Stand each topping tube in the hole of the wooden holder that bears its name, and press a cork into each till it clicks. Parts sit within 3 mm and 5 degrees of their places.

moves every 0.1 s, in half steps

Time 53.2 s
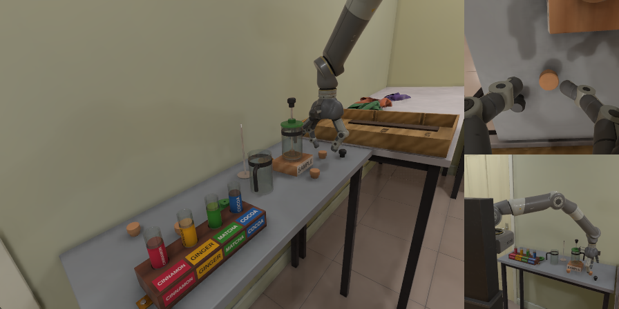C521 R578580459500600500436500577050t500462676i530625657m500535678r470625657e584451380

hold
hold
R500500502500498500500
R500500504500494500500
R499500512500492500500
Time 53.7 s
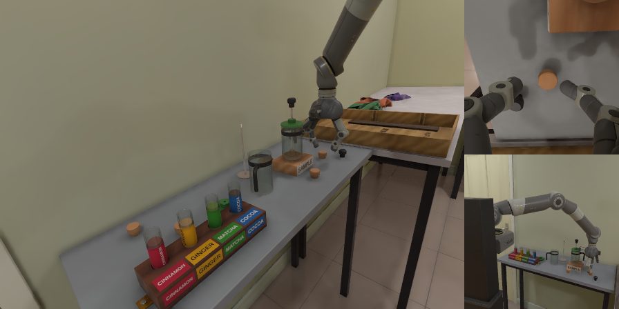C521 R578580459500600500434500575050t500462676i530625657m500535678r470625657e584451380

R496500519500490500500
R495502513498490500500
R499500506500494500500
hold
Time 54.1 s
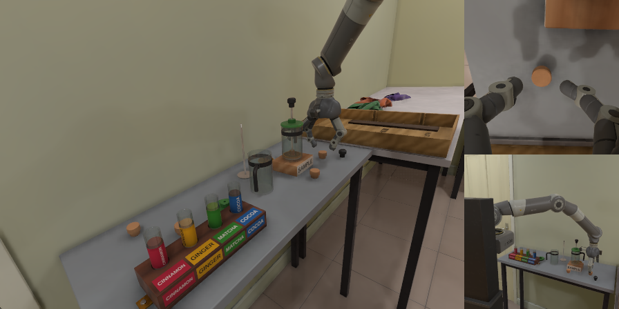C521 R577580462500600500430500571050t500462676i530625657m500535678r470625657e583455380

hold
hold
hold
R500508500
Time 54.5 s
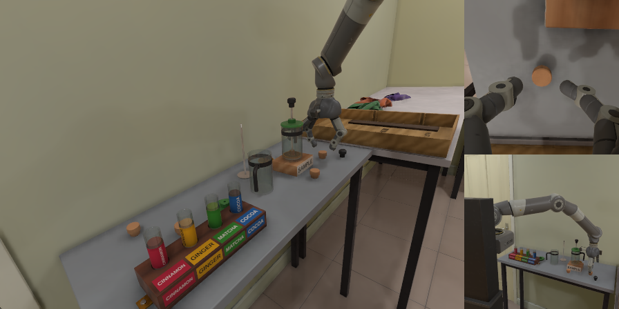C521 R578580462500600500430500571050t500462676i530625657m500535678r470625657e584455380

R500518500
R498526500
R498526500t500504500m500496500
R500524500m500495500
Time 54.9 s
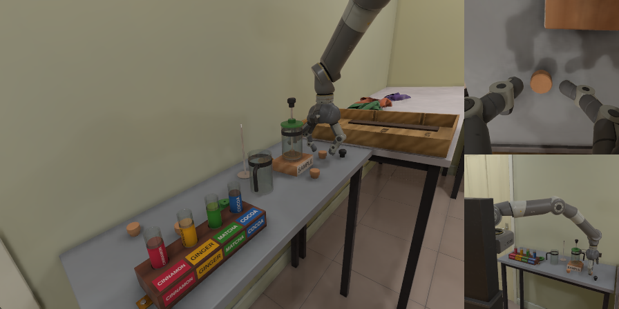C521 R577585462500600500430500571046t500464676i530625657m500533678r470625657e583459381

R502520500t500504500m500495500
R500510500t500504500m500495500
R500504500t500504500m500495500
Rt500504500m500495500
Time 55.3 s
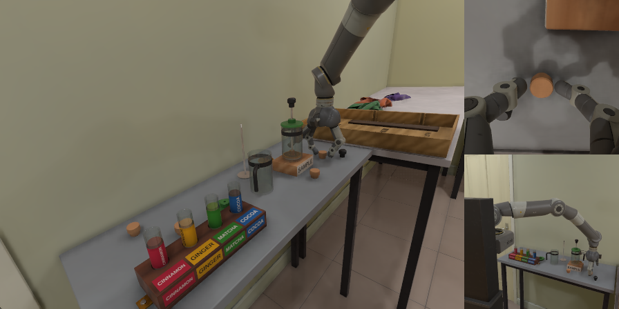C521 R577588462500600500430500571035t500469675i530625657m500527678r470625657e583461381

Rt500504500m500495500
Rt500504500m500495500
Rt500504500m500495500
Rt500501500m500496499
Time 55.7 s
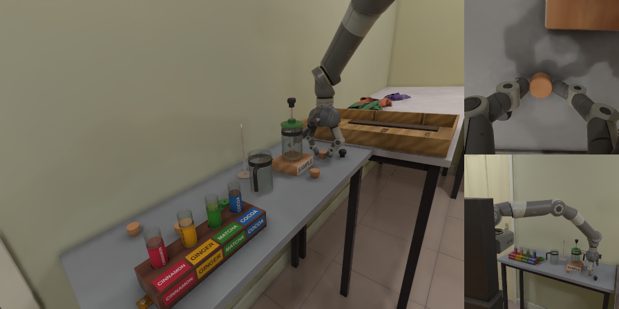C521 R578588462500600500430500571029t500472676i530625657m500524679r470625657e583461381

Rt500507498i500495504m500488495r500496503
Rt500512496i500493506m500479492r500493506
Rt500515495i500492506m500478491r500493506
Rt500515495i500492506m500478491r500492506
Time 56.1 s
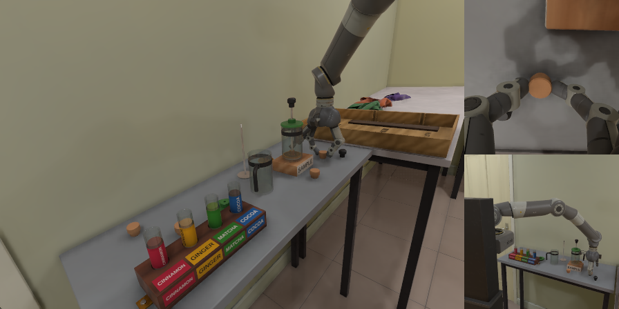C521 R578588462500600500430500571026t500472675i530617663m500521677r470618663e583461381

R500486500t500515495i500492506r500492506
R500468500i500492505r500492506
R498442498i500492505r500492505
R496420498i500492505r500492505
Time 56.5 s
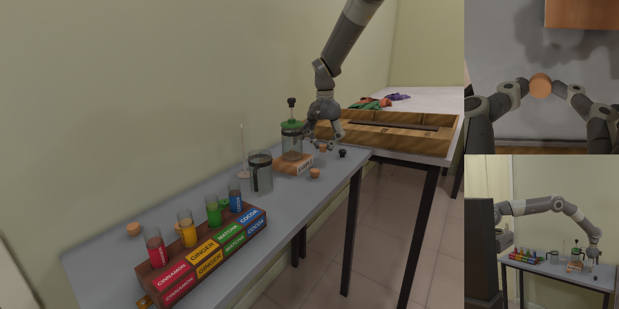C521 R577578462500600501430500571026t500473675i530607670m500522677r470607670e583455381

R494402499i500492505r500493504
R492394497i500492505r500493504
R487390495i500492504r500494503
R483390494
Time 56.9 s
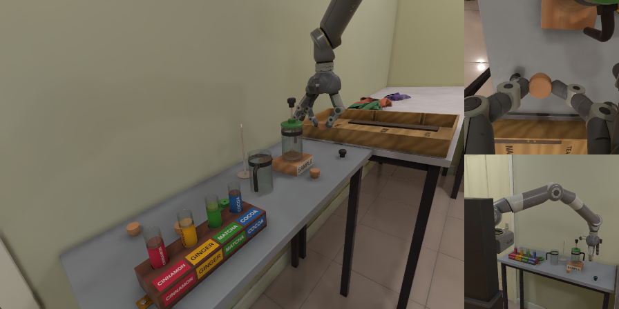C521 R575555461500600501430499571026t500473675i530597675m500522677r470600674e582438376

R477392492r500496501
R473394489
R466396485i500499500r500497501
R458400482498498500500e487446471
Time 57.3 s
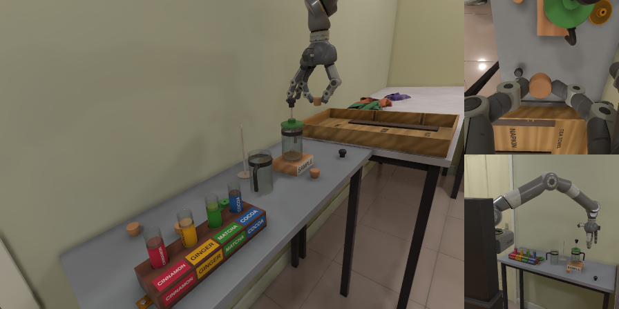C521 R569532459500600501430499571026t500473675i530595676m500522677r470596675e579423369

R449406475
R440416468
R429434457498498500500
R420454446
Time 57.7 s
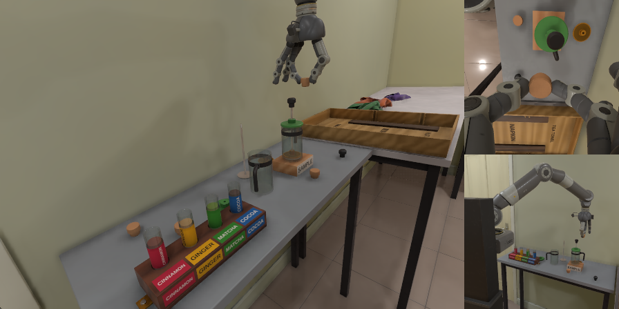C521 R555515450500600501429499570026t500473675i530595676m500522677r470595676e575411361

R417480434498496500500
R420500428498494500500
R424518423498494500500
R430528423498494500500
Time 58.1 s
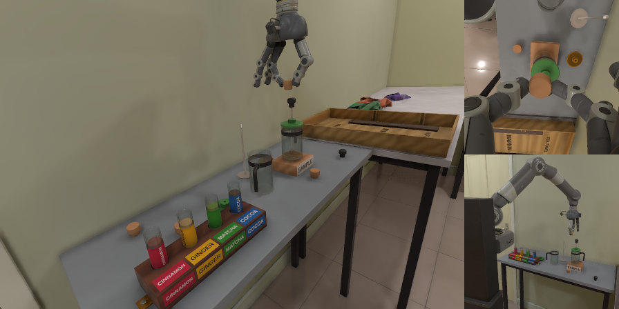C521 R537516434500600500426500567026t500473675i530595676m500522677r470595676e568402353

R434536422500494500500
R437542420500492500500
R439544418498492500500
R441546420498492500500e480494486
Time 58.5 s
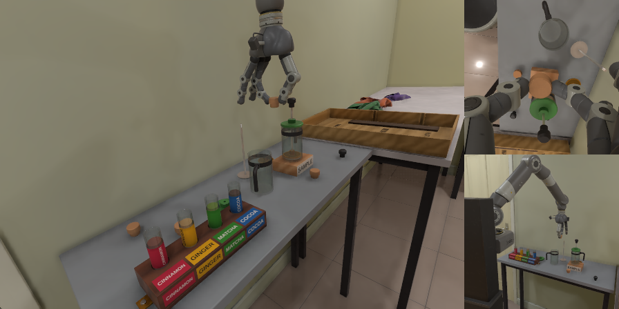C521 R523526416500600500422500563026t500473675i530595676m500522677r470595676e562398347

R443546419500490500500e479496488
R447548419500490500500
R445548419500490500500
R443550417498488500500
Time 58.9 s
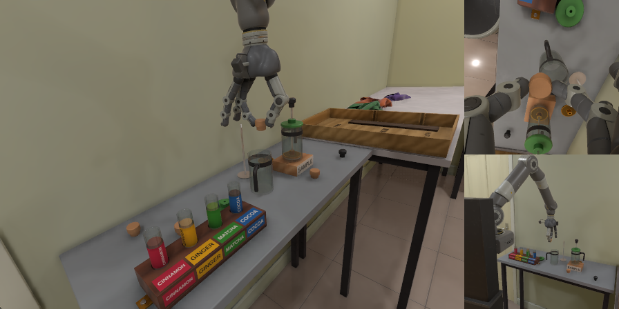C521 R511536398501600500417500557026t500473675i530595676m500522677r470595676e556398344

R443548419498488500500
R444548421500488500500
R442546422500486500500
R442544426500486500500
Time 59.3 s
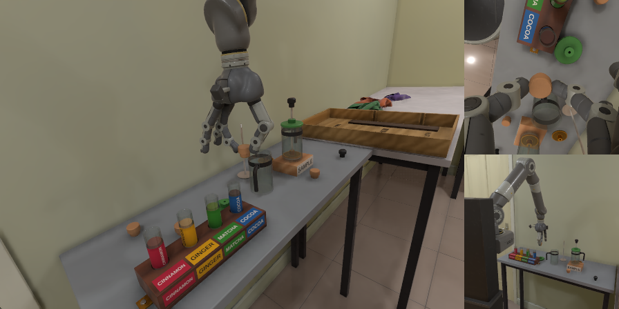C521 R498547380501600500412501548026t500473675i530595676m500522677r470595676e546400342

R449540439500488500500
R459534454498490500500
R477528472
R491522491
